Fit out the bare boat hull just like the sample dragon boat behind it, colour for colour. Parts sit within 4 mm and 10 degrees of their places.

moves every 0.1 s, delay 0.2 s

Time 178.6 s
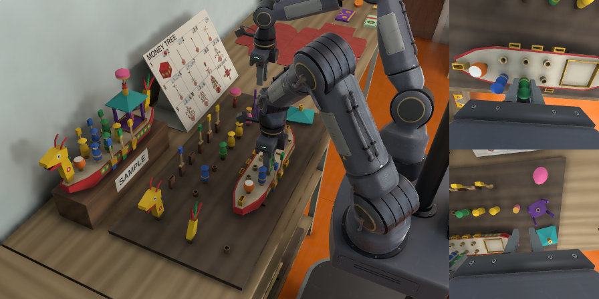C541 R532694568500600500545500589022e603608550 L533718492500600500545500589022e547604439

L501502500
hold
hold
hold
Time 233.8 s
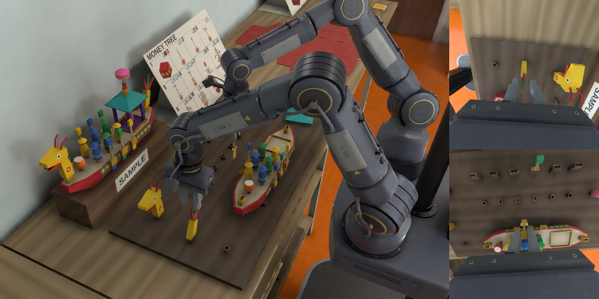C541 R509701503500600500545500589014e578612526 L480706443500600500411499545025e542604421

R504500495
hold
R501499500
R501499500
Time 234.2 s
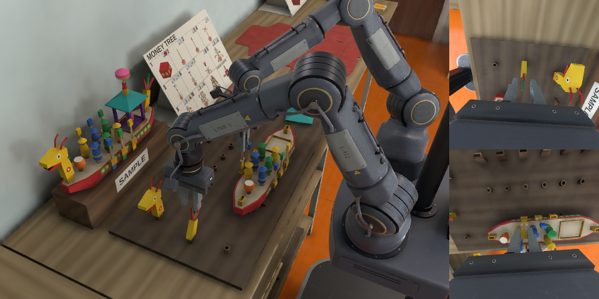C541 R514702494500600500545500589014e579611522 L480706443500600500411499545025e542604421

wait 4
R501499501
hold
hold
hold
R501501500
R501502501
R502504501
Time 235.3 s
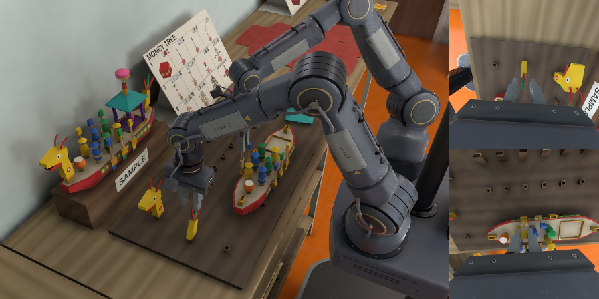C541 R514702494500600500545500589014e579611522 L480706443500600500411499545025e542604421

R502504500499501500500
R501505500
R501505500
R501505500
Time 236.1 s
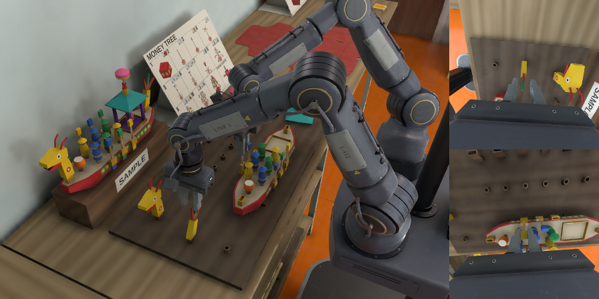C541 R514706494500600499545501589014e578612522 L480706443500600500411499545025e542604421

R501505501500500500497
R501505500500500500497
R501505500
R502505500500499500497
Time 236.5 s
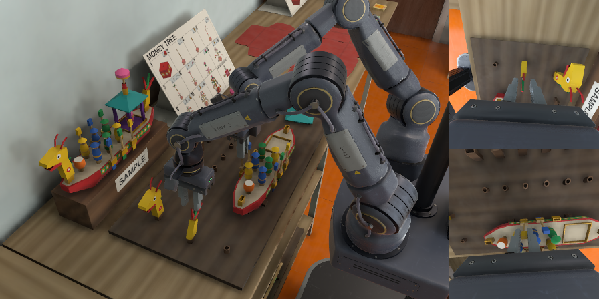C541 R514709494500600499545501589014e577612522 L480706443500600500411499545025e542604421

R502505500500500500497
R501505500500500500497
R501505500500500500497
R501503501500500500497
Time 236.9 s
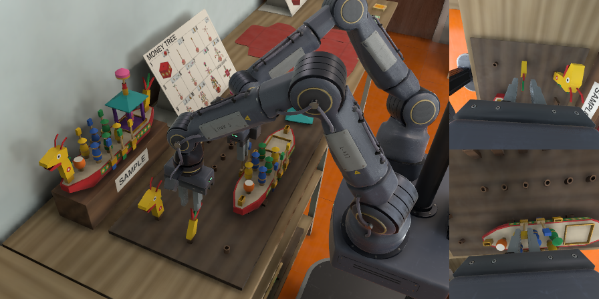C541 R514711494500600499545501589014e576613522 L480706443500600500411499545025e542604421

R501501501500500500497
hold
hold
R501500500500500501510
R501500500500500501509
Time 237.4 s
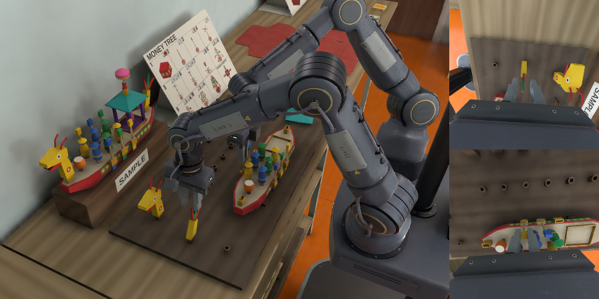C541 R514712494500600499545501589014e576614522 L480706443500600500411499545025e542604421

hold
hold
hold
hold
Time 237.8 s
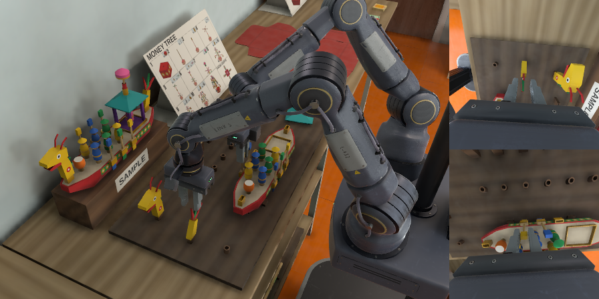C541 R514712494500600499545501589023e576614522 L480706443500600500411499545025e542604421

R501490502
R499475503
R492469510
R483474521
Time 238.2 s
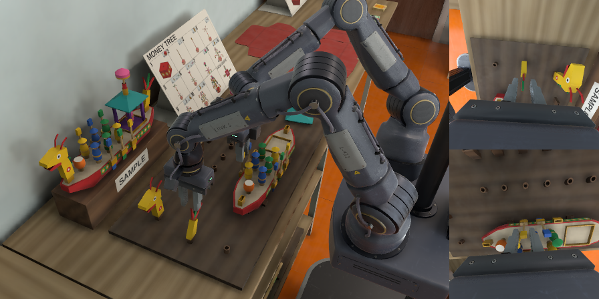C541 R513710495500600499545501589023e576613522 L479706443500600500411499545025e542604421

R473484532
R467494538
R464501541501500500500
R463507544
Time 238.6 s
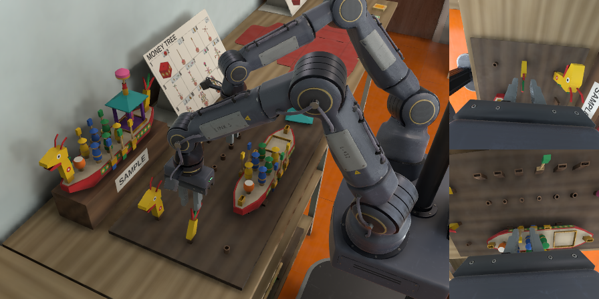C541 R505701505500600499545501589023e577614525 L480706443500600500411499545025e542604421

R464512542
R467516539
R473515531
R482511522
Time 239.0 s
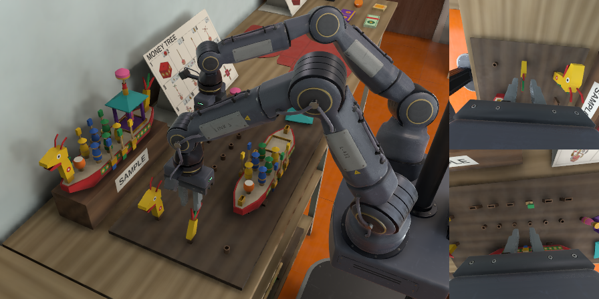C541 R489704523500600500545500589023e567626529 L480706443500600500411499545025e542604421

R491505511
hold
hold
hold
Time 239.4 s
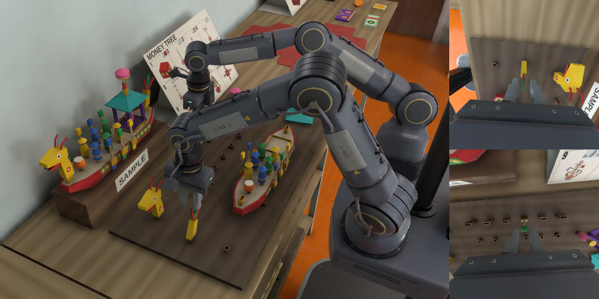C541 R482708531500600500545500589023e560637530 L480706443500600500411499545025e542604421

hold
hold
R501508500
R501516500
R502518501
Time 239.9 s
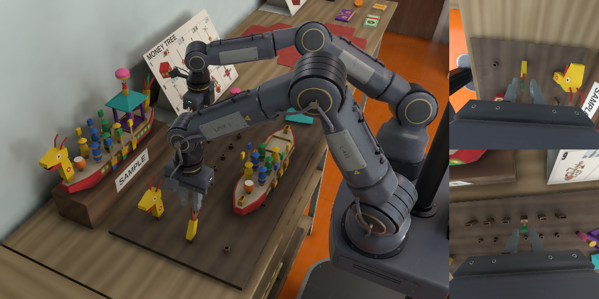C541 R482709531500600500545500589023e560637530 L480706443500600500411499545025e542604421

R502511500
R501505500
R501501500
hold
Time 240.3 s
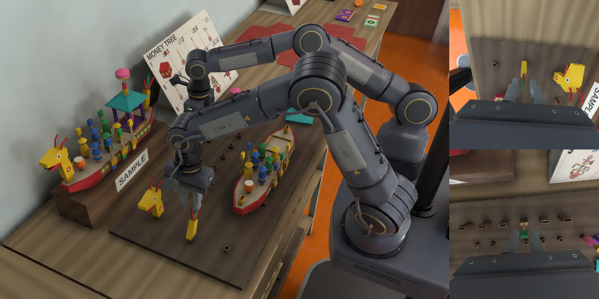C541 R482715531500600500545500589023e559638531 L480706443500600500411499545025e542604421

R502499500500500500488
R501499500
hold
hold
R502498500
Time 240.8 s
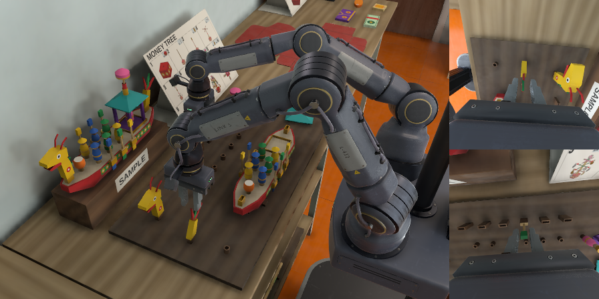C541 R482715531500600500545500589015e559639531 L480706443500600500411499545025e542604421

R502493500
R501484500500500500497
R502470500500500500497
R504461499500500500497
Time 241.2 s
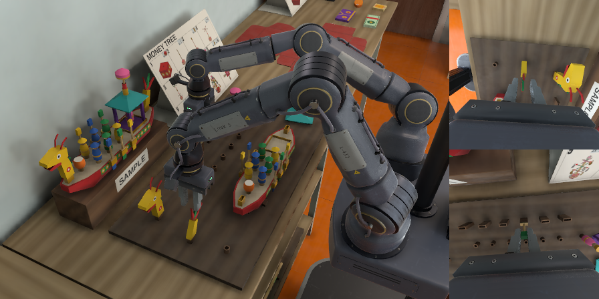C541 R482714531500600500545500589014e559638531 L480706443500600500411499545025e542604421

R516462495
R530471490500500500497e525467508
R543486486500500500497
R552498484500500500497
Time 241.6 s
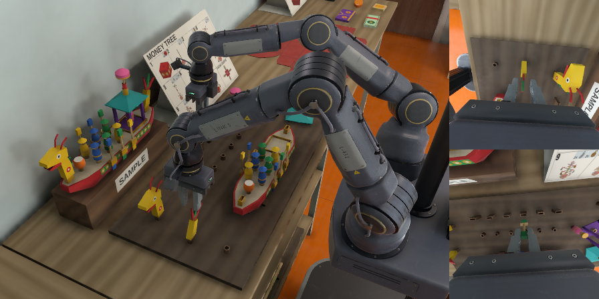C541 R486699529500600500545500589014e563632530 L479706443500600500411500545025e542604421

R556506482500500499497
R555508482499500499497
R553508482499500499497
R548507485499500499497
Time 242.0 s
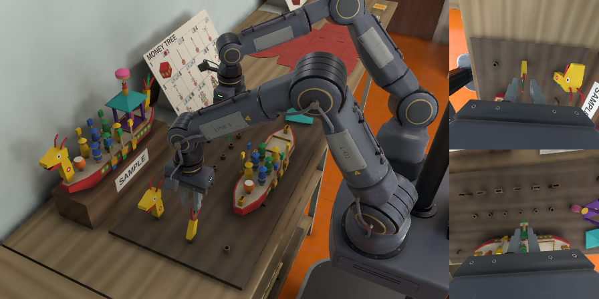C541 R507699522500600501545500589014e578615533 L480706443500600500411500545025e542604421

R534505490500500499497
R519503494500500500497
R507501497
hold
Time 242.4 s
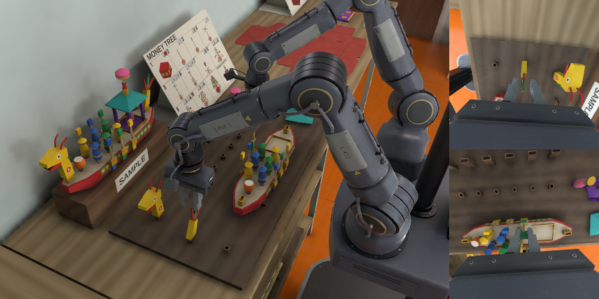C541 R524702516500600500545500589014e590607534 L480706443500600500411499545025e542604421

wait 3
R501500500
R501502500
R501503500
R501504500
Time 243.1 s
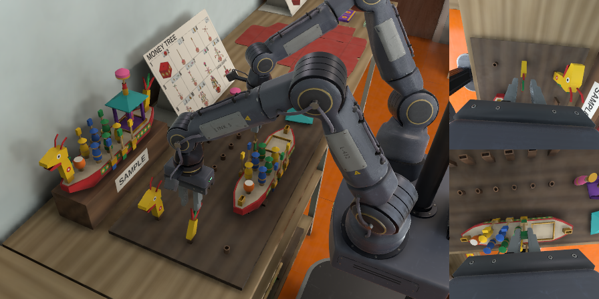C541 R524702516500600500545500589014e591606534 L480706443500600500411499545025e542604421

R501505500
R502506500
R502505500
R501505500
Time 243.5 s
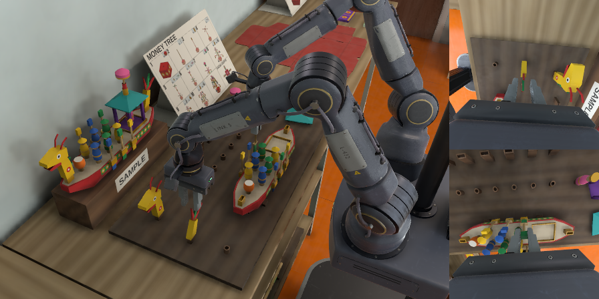C541 R524704516500600500545500589014e590607534 L480706443500600500411499545025e542604421

R501505500
R501505500
R501505500
R501505500500500500497
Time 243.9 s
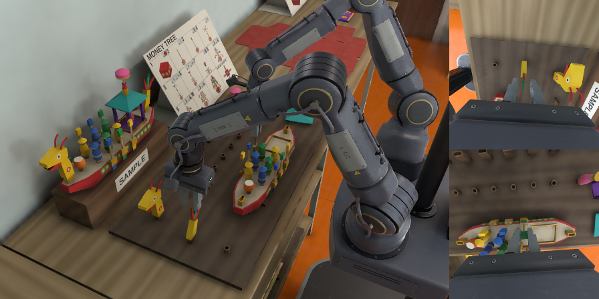C541 R525707516500600500545500589014e589607534 L480706443500600500411499545025e542604421

R501505500500500500497
R501505500500500500497
R501505500500500500497
R501505500500500500497
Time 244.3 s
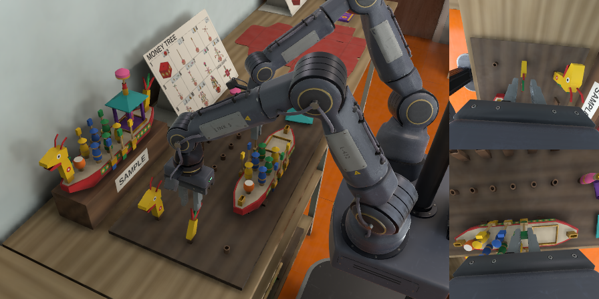C541 R525709516500600500545500589014e588608534 L480706443500600500411499545025e542604421

R501505500500500500497
R501504500500500500497
R501503500500500500497
R501501500500500500497
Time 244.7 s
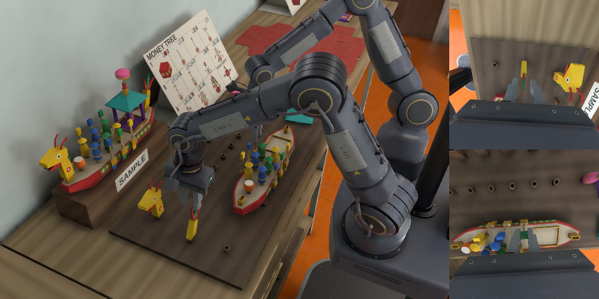C541 R525711516501600500545500589014e587609534 L480706443500600500411499545025e542604421

R501500500500500500497
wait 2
R501499500500500500510
R501499500500500500509
hold
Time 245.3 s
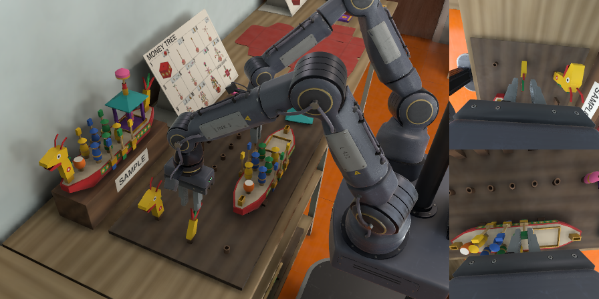C541 R524712516501600500545500589014e586609534 L480706443500600500411499545025e542604421

hold
R501493500
R501480500
R502476505500499501500
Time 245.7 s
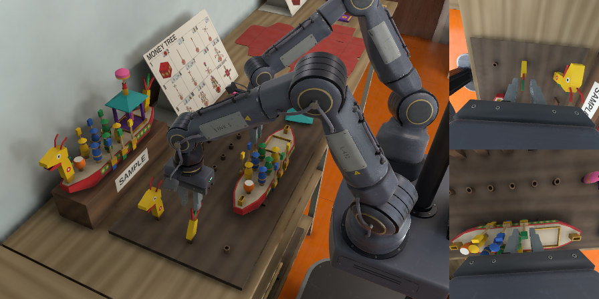C541 R525712516501600500545500589023e586609534 L480706443500600500411499545025e542604421

R504483515500497501500
R506493530500495500500
R507500545500492500500
R509504553500491500503
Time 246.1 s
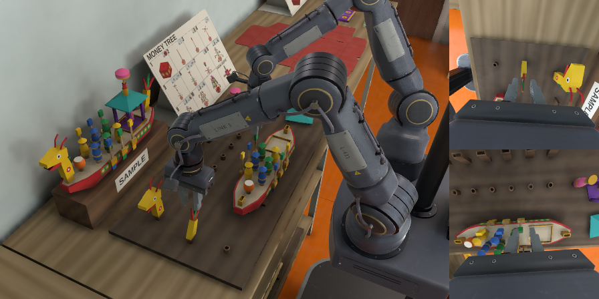C541 R525705520500600500542500591023e591607535 L480706443500600500411499545025e542604421

R510507556500490500500
R509509555500490500500
R509510556501490500500
R509510555501490500500
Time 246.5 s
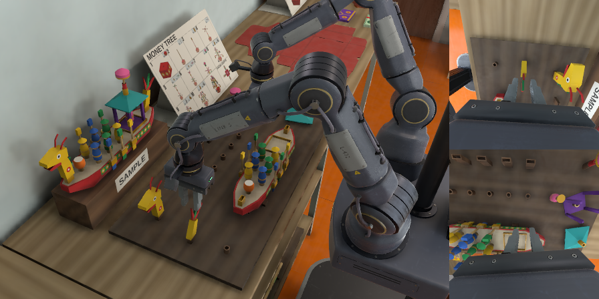C541 R529707542500600499530500595023e596608543 L480706443500600500411499545025e542604421

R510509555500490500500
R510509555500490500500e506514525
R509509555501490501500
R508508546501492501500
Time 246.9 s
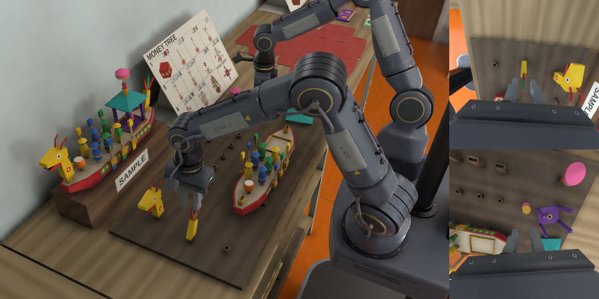C541 R533711565501600499516500599026e599612552 L480706443500600500411499545025e542604421

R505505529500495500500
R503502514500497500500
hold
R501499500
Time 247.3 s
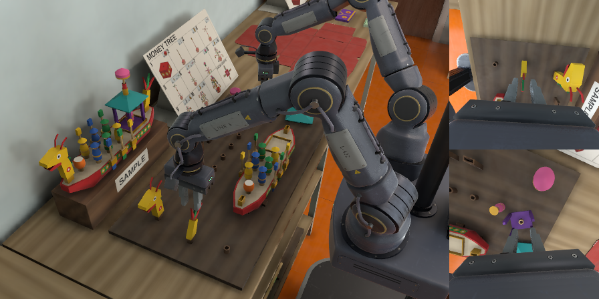C541 R535714582500600499505501600026e601617560 L480706443500600500411499545025e542604421

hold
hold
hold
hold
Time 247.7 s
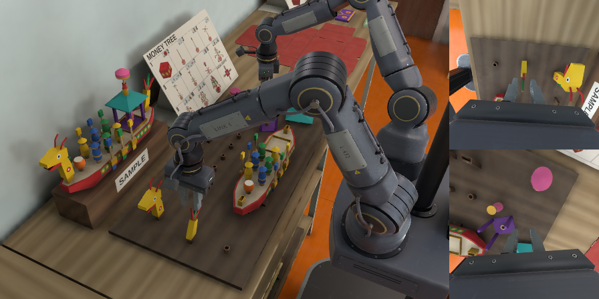C541 R536714583500600500505500600026e601617561 L480706443500600500411499545025e542604421

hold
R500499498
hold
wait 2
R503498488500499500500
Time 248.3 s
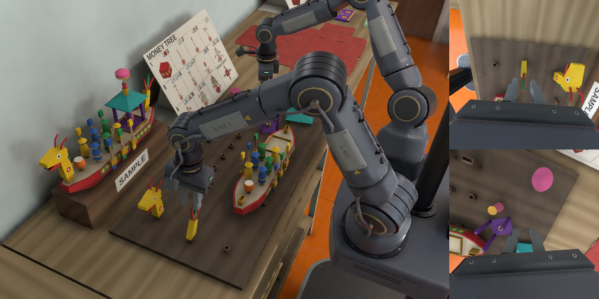C541 R535714582500600500505500600026e601617560 L480706443500600500411499545025e542604421

R506497474500498500500
R509497461501496500500
R510499458500496500500
R508500465500496500500
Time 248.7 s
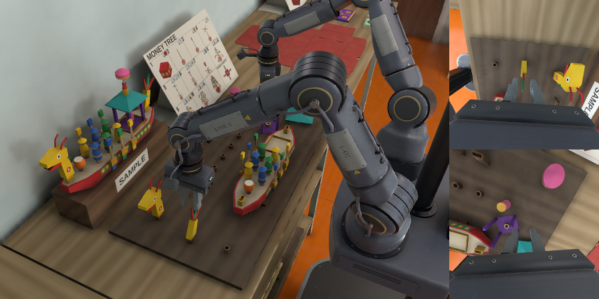C541 R537714575500600500503500600026e602615559 L480706443500600500411499545025e542604421

R505500478
R503500489
hold
hold
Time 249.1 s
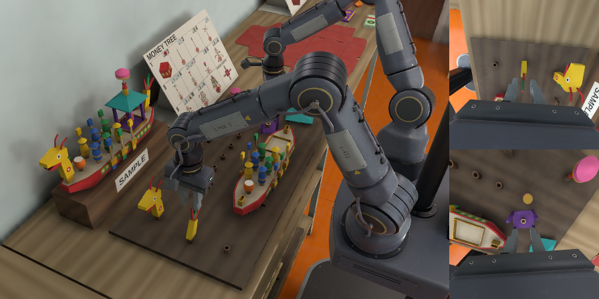C541 R539714563500600501498499600026e604611554 L480706443500600500411499545025e542604421

hold
hold
R501509500
R501520501
R501530501
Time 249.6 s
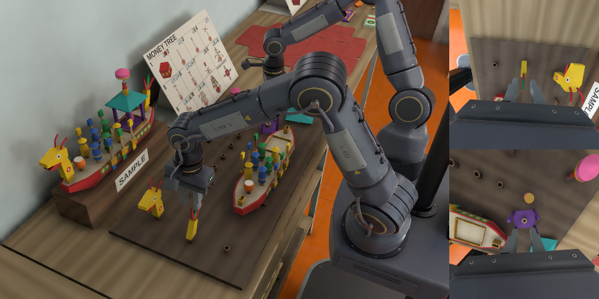C541 R539714562500600500498500600026e604611554 L480706443500600500411499545025e542604421

R501535500
R501534499
R501529499
R501520500
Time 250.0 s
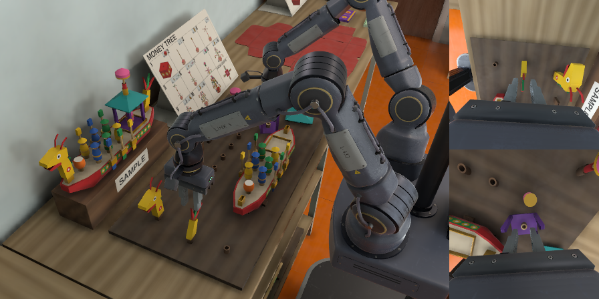C541 R539727563500600500498500600026e598615556 L480706443500600500411499545025e542604421

R501512500
R501505500
hold
hold
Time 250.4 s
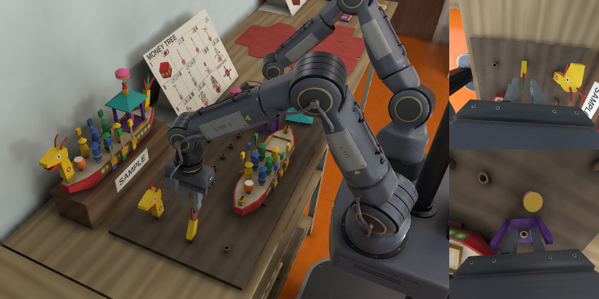C541 R540735563500600500498500600026e594620558 L480706443500600500411499545025e542604421

R500499499500499500486
hold
hold
R501499500
hold
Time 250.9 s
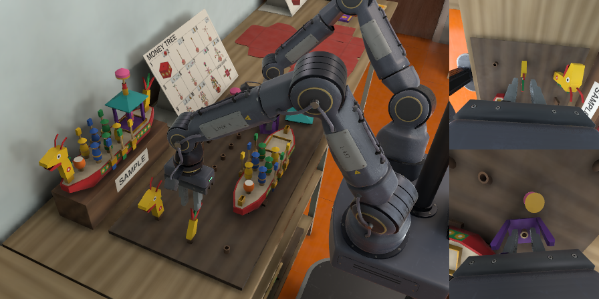C541 R539735563500600500497500600026e593620558 L480706443500600500411499545025e542604421

hold
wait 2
R501498500
R501491499
R501482496500502501500
